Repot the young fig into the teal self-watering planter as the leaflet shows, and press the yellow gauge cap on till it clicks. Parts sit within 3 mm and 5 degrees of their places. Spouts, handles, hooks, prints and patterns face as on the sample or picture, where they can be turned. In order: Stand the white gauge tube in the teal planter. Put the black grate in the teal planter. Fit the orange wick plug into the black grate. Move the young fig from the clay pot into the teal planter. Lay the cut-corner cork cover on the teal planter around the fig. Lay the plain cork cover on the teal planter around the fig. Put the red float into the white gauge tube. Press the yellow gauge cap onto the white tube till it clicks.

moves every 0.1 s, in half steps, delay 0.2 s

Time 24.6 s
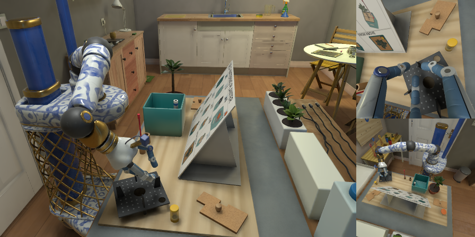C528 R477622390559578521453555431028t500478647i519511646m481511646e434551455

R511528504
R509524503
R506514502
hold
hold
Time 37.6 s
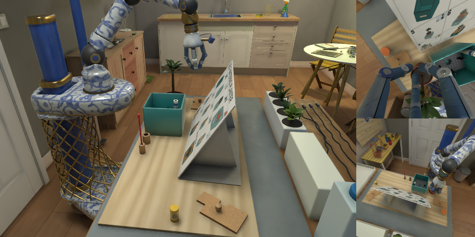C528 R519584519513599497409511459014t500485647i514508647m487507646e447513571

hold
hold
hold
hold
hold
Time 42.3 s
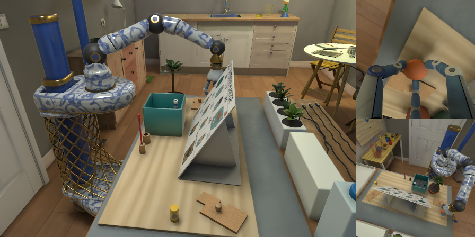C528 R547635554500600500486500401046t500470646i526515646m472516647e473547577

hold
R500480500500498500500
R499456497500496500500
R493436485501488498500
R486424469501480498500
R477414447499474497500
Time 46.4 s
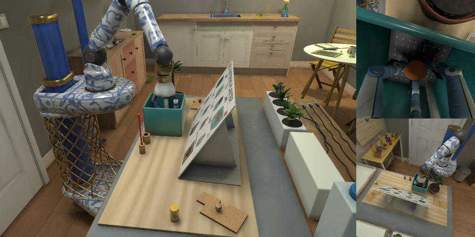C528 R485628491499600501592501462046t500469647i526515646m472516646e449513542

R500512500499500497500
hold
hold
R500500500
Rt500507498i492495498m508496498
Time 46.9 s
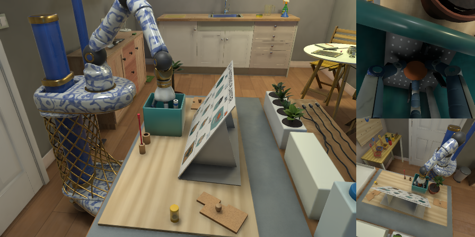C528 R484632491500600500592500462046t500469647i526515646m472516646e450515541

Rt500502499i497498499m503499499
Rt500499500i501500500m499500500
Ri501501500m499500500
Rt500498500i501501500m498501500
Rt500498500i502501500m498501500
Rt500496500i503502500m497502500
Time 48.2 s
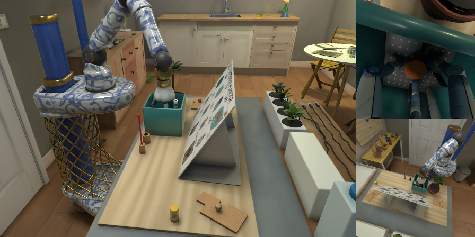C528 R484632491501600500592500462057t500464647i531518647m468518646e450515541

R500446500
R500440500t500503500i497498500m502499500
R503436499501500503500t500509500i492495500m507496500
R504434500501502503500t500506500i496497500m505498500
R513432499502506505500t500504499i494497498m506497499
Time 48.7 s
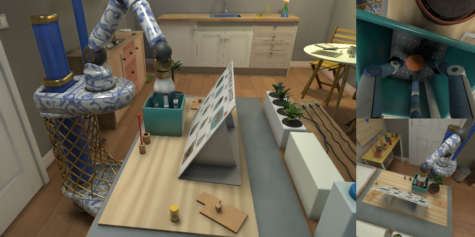C528 R485621491501600500592499462056t500464647i531518647m468518646e445510544

R525428496504508508500t500502500i498499500m501500500
R548426496502508511500t500505500i496498500m504498500
R573424499499508515500
R596436510496506518500t500503500m504498500e571552505
R610454526490502522500t500502499i497498499m502498499
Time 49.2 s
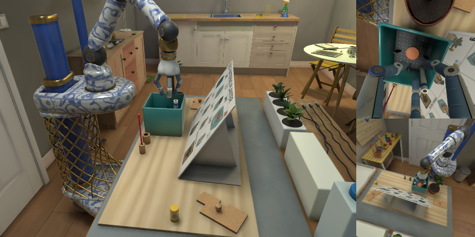C528 R489604490496600502591504458042t500471646i524514646m474515646e443509546

R610480549481494527500t500506498i493496497m506496498
R598500570476486532500t500499500i500500501m501499500
R573514591474478535500t500498501i502501501m500500501
R548524601474474537500
R522528597475476538500
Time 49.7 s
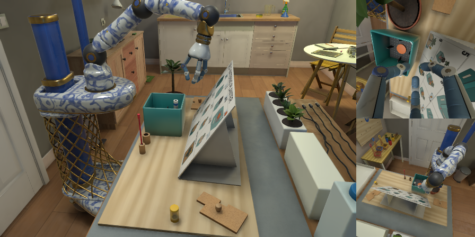C528 R517591499473595489588520457028t500478645i518511645m480511645e464528549

R503526591478478537500
R488522579483478534500
R481518570488480534500
R473518561489482534500
R468520557489484534500
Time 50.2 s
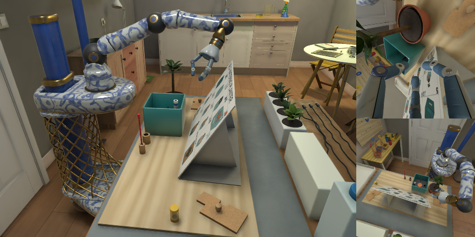C528 R522596523448576461585543470034t500475647i522513647m479512646e474545566

R457520552491484537500
R452522544492484540500
R445524527494486540500e489516553
R443528511494488538500
R455524496496492528500
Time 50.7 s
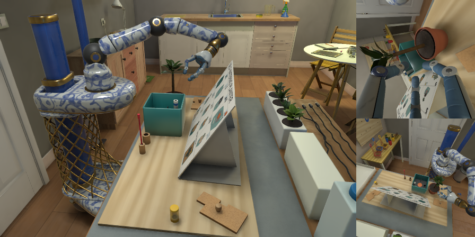C528 R512601538434551445571567479034t500475647i522513647m479512646e474550581

R470518489499496519500
R484510490
hold
R500500500500500500500
hold
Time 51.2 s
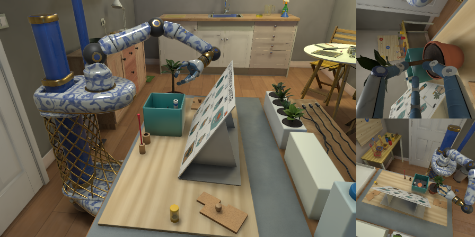C528 R501606538428534439554582481034t500475647i522513647m479512646e472552587

R499500497
R489508490
R479514482
R476516478
R476518478
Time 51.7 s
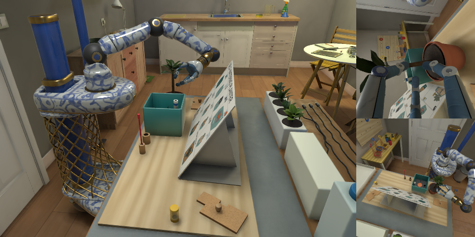C528 R499607536428534439554582481034t500475647i522513647m479512646e472552588

R477516481
R480514484
R489508490
hold
hold
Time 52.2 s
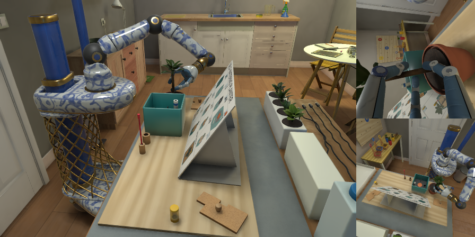C528 R493612531428534439554582481034t500475647i522513647m479512646e471549588

Rt500503500i497498500m502499500
Rt500505500i496497500m504498500
Rt500505500i496497500
Rt500505500i495497500m504498500
Rt500505500i495498500m504498500
Rt500505500i495498500m504498500
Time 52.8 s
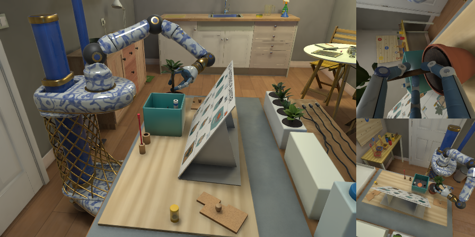C528 R493612531428534439554582481025t500480647i518510647m482510647e471549588

Rt500505500i495497500m504498500
Rt500501500i499499500m501500500
Rt500503498i495497497m505497497
Rt500506496i492496495m509494495
Rt500508496i490496495m511494494
Rt500505498i494499498m508495496
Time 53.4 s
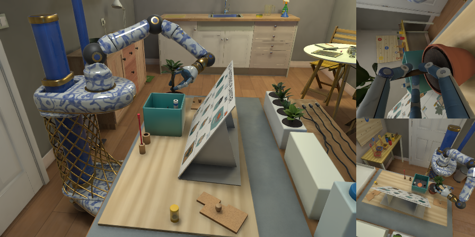C528 R493612531428534439554582481017t500484647i514507647m485509647e471549588

hold
Ri496501499
hold
R500498500
R500486500
R500472500
R500460500i495501498m507493496
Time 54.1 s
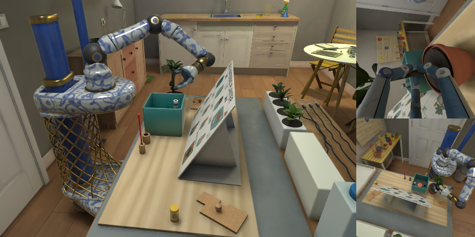C528 R493611531428534439554582481013t500486646i512506646m485509646e471549588

R500452500i494501497m508492495
R500448500t500504498i493500497m509491495
R498448499t500505498i492500497m510491494
R498448499t500506497m511491493
R498448499499496502500
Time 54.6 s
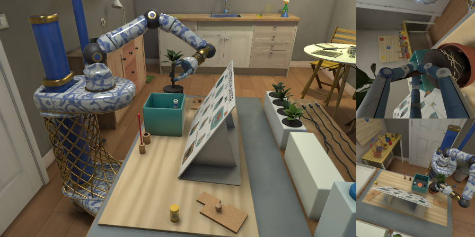C528 R493599531428534439555582481013t500487646i511506645m485509646e468543588

R497448497500486500500m510492494
R494448493500476500500
R487442484500468500500
R483440472498462499500e431430515
R482444457498460499500
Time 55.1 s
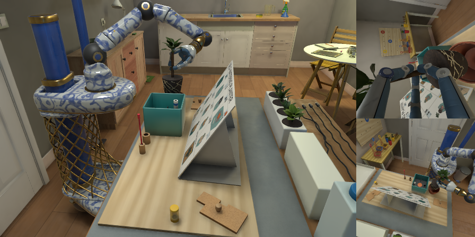C528 R493587530435534432556582487012t500487645i511506645m485509646e461532589

R484450445498458499500
R486462433498458499500
R485476426497458501500
R483490424496460500500
R483502424498462499500t499504498i493501498m511491494
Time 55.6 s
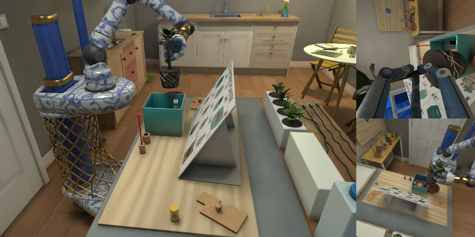C528 R489572514468534412557582510012t500487645i511506645m485509646e441513587

R483510430500464500500
R484516441500468500500
R485520454500474500500
R489520466500480500500
R492516480502486501500
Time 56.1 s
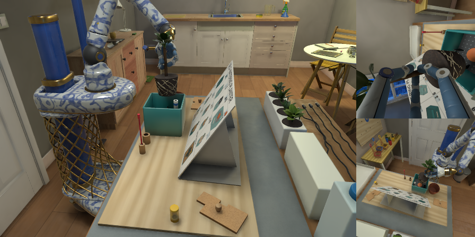C528 R485574497496533406551582526012t500487645i510507645m485509646e428502577

R495510492502492501500
R497504497
Rt499504499i494501498m512491493
hold
hold
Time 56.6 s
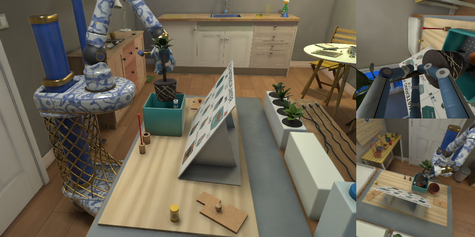C528 R484578492507534406547582533012t500487645i510507645m485509646e425501574

hold
R495508507500496500500
R489516513500492500500
R490528511500492500500
R493538506e523516530
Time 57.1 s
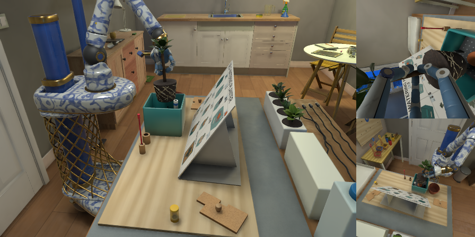C528 R483579493508534406546582534012t500487646i510507646m485509646e425500574

R499546504500498500500e539526538
R499550502
R500552500t499504498
R500552500
R499544502
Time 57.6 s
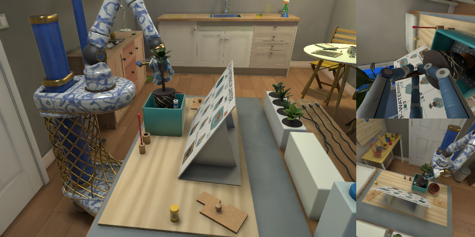C528 R482591494512533406545582535012t500487646i510507646m485509646e432505581

R500534500
R498524499
R500516500
R501508498502500501500
R501502496504500501500
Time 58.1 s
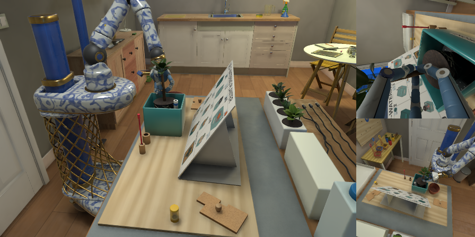C528 R482601494512533406545582535012t500487646i510507646m485509646e442513587

R502500494506500502500
R502500494506500502500
R502498494504500501500
R501498496503500503500
R503500497506500502500t499504498m513492493
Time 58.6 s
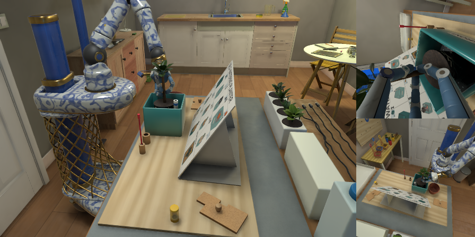C528 R482602493511537408544581538012t500487646i510507646m485509646e443513585

R504500495506500502500
R502498494504500501500
R501498496504500501500
R501500498
R501500498
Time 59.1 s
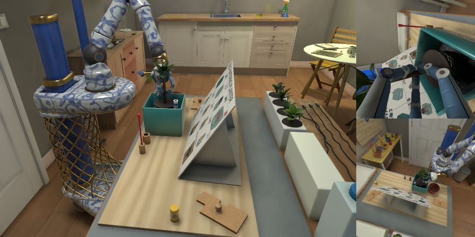C528 R483602492510541409543581541012t500488646i511507646m485509646e442511583

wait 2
Rt499503498i496501498m510493494
Rt500501499i499500499m503498498
Rt500499500i501500500m499500500
Rt500499500i501501500m499501500
Rt500498500i502501500m499501500
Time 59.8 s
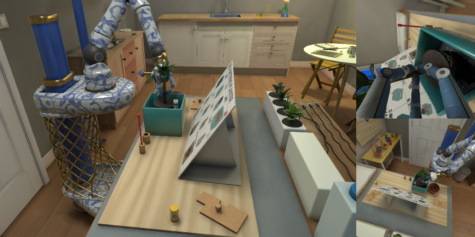C528 R483602492510542410542580542013t500487645i511507645m485509646e442511582

Rt500497500i502502500m498501500
Rt500493501i506504501m495502500
Rt500491501i507504501m495503500
Rm497502500
Ri504502500m499500500
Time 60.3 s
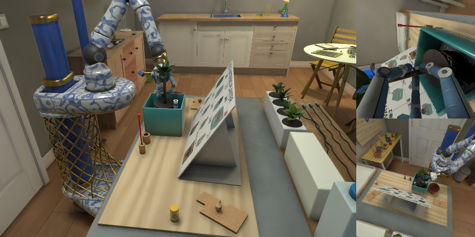C528 R483602492510542410542580542023t500482646i515509646m480511647e442511582

Rm501499500
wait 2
R497490514
R495480530
R494472540
R494466545
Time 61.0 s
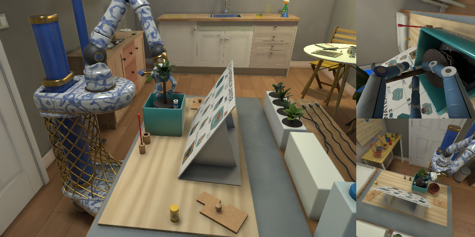C528 R483601493510542410542580542031t500476647i520512646m479512647e440510582

R490458552502500501500
R484446554508502501500
R475430550516502504500
R466418541525504507500
R457412525533504510500
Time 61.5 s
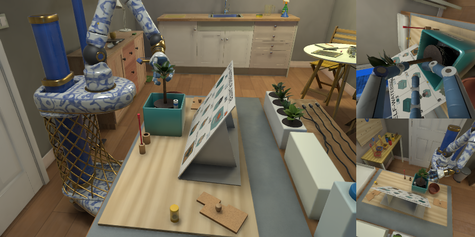C528 R481591506510545411542579544031t500476647i520512646m479512647e424500576

R453412511536502511500
R453420500533500508500
R456432492529500502500e419526396
R465452491522500498500e441528423
R477470492514500497500e462520454
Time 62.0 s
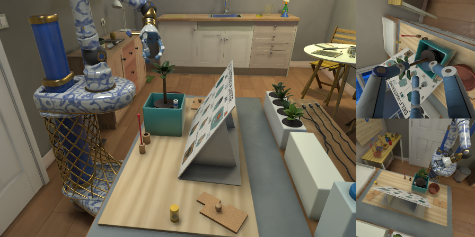C528 R469569513506569428537565566031t500476647i520512646m479512647e392496541

R489484496505502498500
hold
hold
hold
B500498500
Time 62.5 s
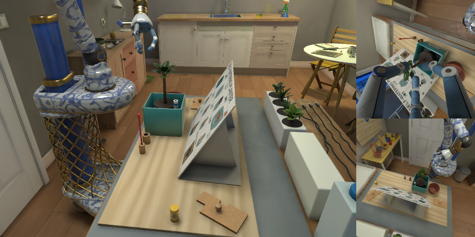C528 R464562512507577437539556573031t500476647i520512646m479512647e382501529

B500494500
B500488500
B500482500
B500476500
B500470500
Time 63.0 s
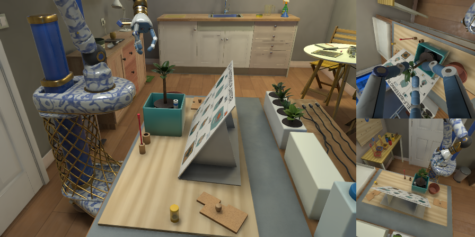C528 R463562510507577437539556573031t500476647i520512646m479512647e382500527

B500465500
B500460500
B500456500
B500453501
B500450501
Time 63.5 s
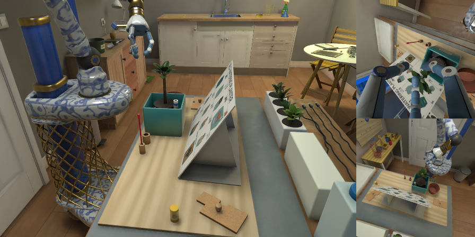C528 R461562492507577437539556573031t500476647i520512646m479512647e380500509

B500447500
B500445500
B500444500
B500444500
B500445500
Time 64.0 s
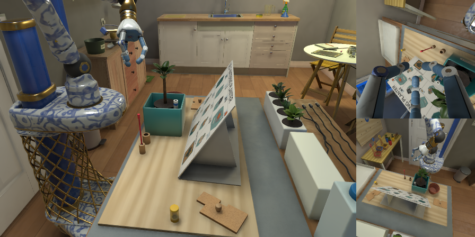C528 R458562465507577437539556573031t500476647i520512646m479512647e376500481

B500446500
B500449500
B500452500
B500454500
B500458500
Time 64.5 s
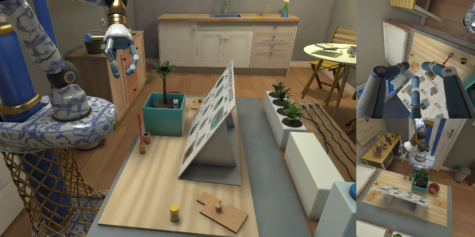C528 R454562435507577437539556573031t500476647i520512646m479512647e372500452

B500463501
B500468501
B500473500
B500478500
B500485500
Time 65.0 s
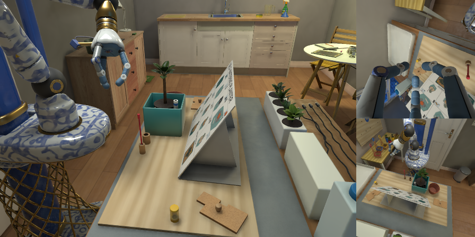C528 R451562413507577437539556573031t500476647i520512646m479512647e370500430

B500491500
hold
hold
hold
hold
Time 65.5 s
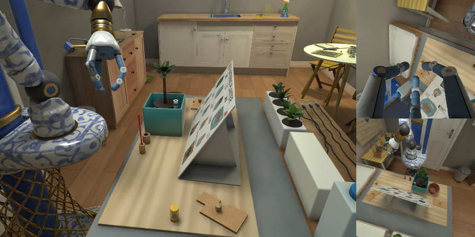C528 R450562406507577437539556573031t500476647i520512646m479512647e369500423

hold
R506502500503508492500i501500500
R515506499507518486500t500504499i496498499m505497498
R526512499510530478500t500502500i499499500m502499500
R532516499513542471500t500502499i498498499m503498499
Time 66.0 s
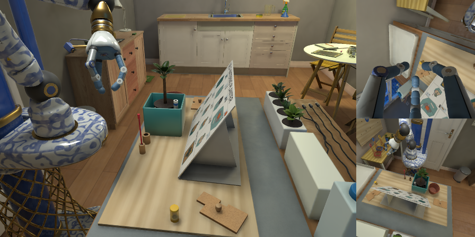C528 R451562406508578437542555573031t500476647i520512646m479512647e369500423

R539518499518552464500t500505498i494496498m506497498
R544520497519558460500t500500501i500500501m499500501
R546522496519562460500t500499501m498501501
R546522496519564460500
R543524494518564462500
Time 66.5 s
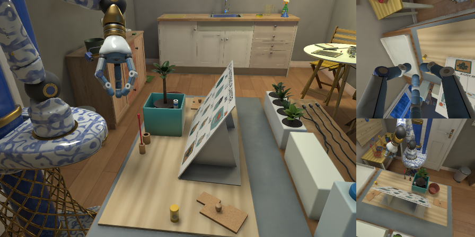C528 R460567406506583445581528552020t500481645i516509645m485509645e377496434

R541524492518564462500
R544522491519564465500
R545524489519564466500
R543526486519566466500
R540526483519568466500e566516546
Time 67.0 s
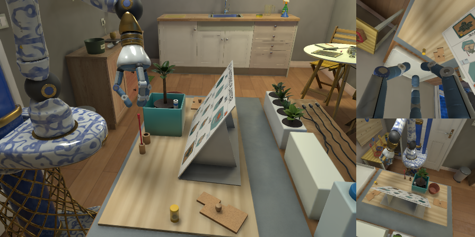C528 R472573404506590456599491494027t500478647i518511647m481511646e392494449

R539526482520568469500
R540526483519568471500
R540528478520568473500
R538530478520566473500
R539532476520568475500
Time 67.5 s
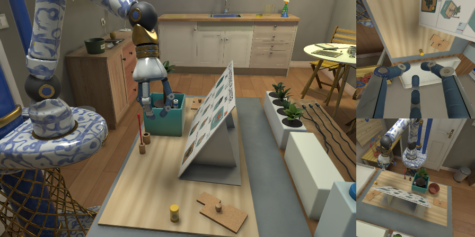C528 R484581400508594468568471433027t500478647i518511647m481511646e411499460

R539532476522568476500
R539534474523568479500
R536534473523568479500
R536536473522570480500
R536536473524570481500
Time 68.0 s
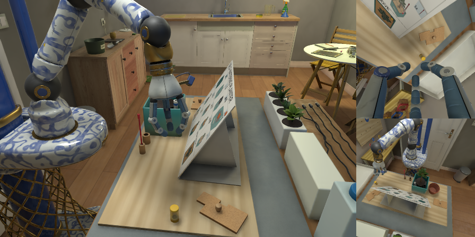C528 R495590393513597480506479402027t500478647i518511647m481511646e429508459

R536538471525568484500
R535540468525568484500
R534542470526568486500
R534542470528568489500e545548465
R535544468528570489500e542550462
